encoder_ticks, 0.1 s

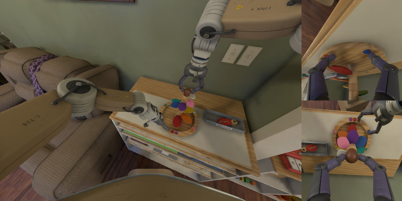R joints 119 9 -124 70 -72 36 79, 473 -191 278, 0 0 -100, 35 94 0, 29, tips 0 -23 145, 0 23 146. L joints 79 -7 -118 70 -32 -10 14, 417 -88 49, 23 -45 -86, 89 46 -1, 85, tips 0 51 146, 0 -51 147. Torso joints 626. Base. Head 0 49. Camera 95 -1 633, 66 0 -75, 0 -100 0
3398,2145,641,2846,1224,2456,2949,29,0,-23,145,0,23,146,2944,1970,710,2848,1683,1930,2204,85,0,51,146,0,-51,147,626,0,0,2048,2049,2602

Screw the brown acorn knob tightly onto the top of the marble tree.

3389,2149,662,2842,1204,2440,3026,14,0,4,132,0,-17,124,2940,1966,707,2842,1684,1928,2203,84,0,50,146,0,-50,147,626,0,0,2048,2050,2601
